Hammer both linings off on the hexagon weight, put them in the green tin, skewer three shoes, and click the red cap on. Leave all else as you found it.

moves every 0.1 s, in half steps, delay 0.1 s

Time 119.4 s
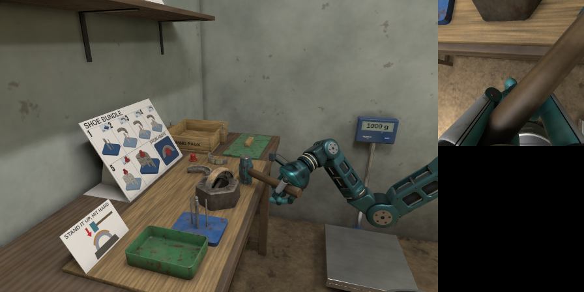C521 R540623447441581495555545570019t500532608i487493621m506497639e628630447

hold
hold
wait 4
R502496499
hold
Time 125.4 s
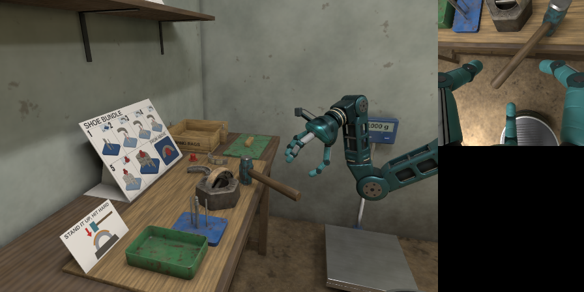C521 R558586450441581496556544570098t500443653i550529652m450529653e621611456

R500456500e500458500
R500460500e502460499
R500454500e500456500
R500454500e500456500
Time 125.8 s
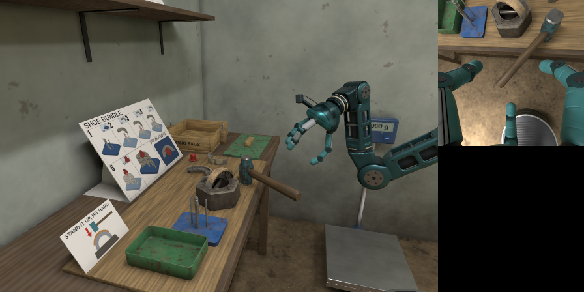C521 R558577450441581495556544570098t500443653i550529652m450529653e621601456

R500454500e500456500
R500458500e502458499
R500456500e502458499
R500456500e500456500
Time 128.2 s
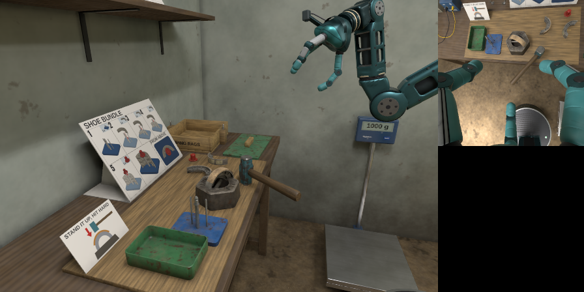C521 R558521450441581496556544570098t500443653i550529652m450529653e621546456

R500490500
hold
hold
hold
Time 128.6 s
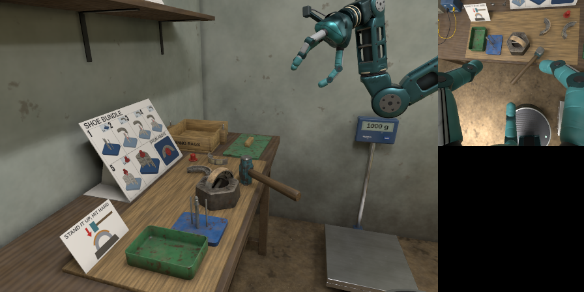C521 R558520450441581496556544570098t500443653i550529652m450529653e622543455

hold
hold
B504500498
B513500493
B524500486
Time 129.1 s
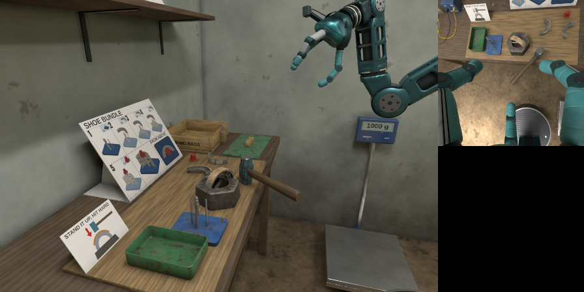C521 R558519450441581496556544570098t500443653i550529652m450529653e621543456

B535499479
B545499473
B553499470
B560498467
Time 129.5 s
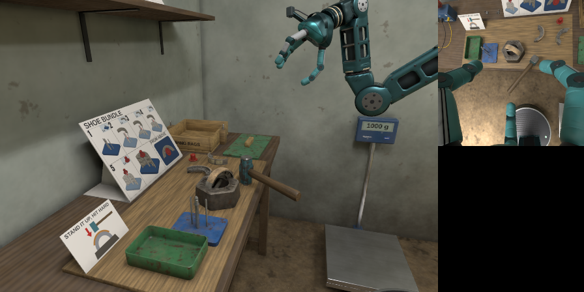C521 R546519459441581499560545567098t500443653i550529652m450529653e609543461

R499500503 B564498463
B567498462
B568497461
B568497461
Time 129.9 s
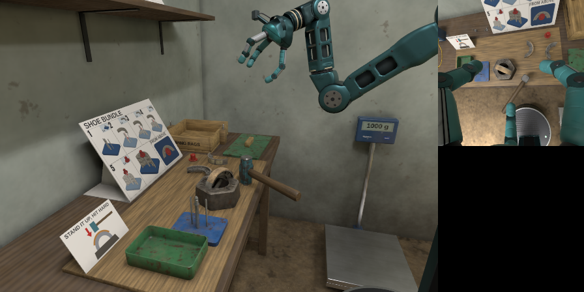C521 R523519478441581505567544560098t500443653i550529652m450529653e587543473

B565498464
B559498468
B553498470
B545499475
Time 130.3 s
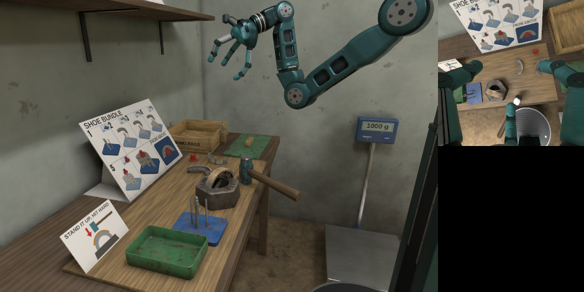C521 R501520501443581512573544552098t500443653i550529652m450529653e565543488

B535499481
B525499486
R505496496 B514499492
hold
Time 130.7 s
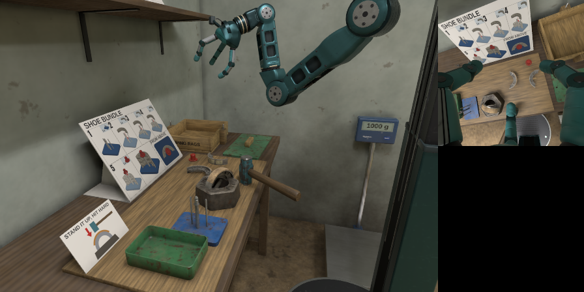C521 R491520515444581515576544547098t500443653i550529652m450529653e553543498

hold
hold
hold
hold
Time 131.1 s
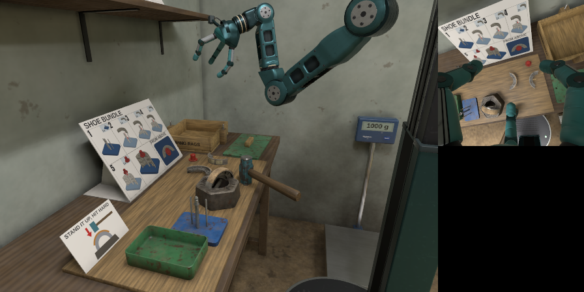C521 R491519515443581515576545547098t500443653i550529652m450529653e552543499

hold
hold
hold
R502508490512490503500t500503500i498499500m501499500 B500500500
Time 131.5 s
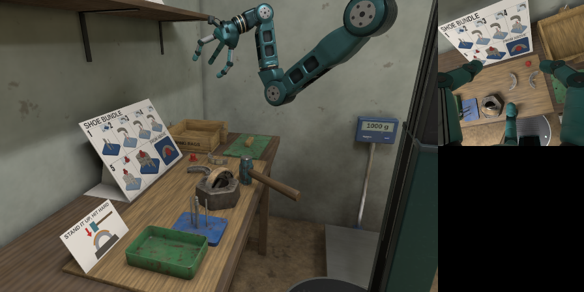C521 R490520515443581515576544547098t500443653i550529652m450529653e552543499

R498520483525480506500t500508500i493496500m506497500
R495532476539470508500t500512500i490494500m509495500
R497540470549462510500t500511500i490494500m510494500
R497546466552458511500t500505500i496498500m509495500
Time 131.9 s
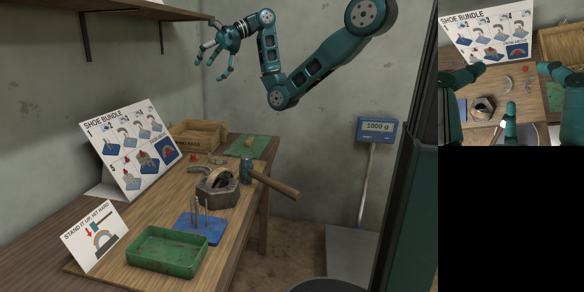C521 R490523512438576521568538564085t500450653i544525652m455526653e555548495

R499546465552458511500t500504500i496498500m504497500
R499544465554458510500t500503499i496498499m503498499
R497546466554458512500t500510498i487493497m510494497
R495546467554458512500t500502500i498499500m503498499
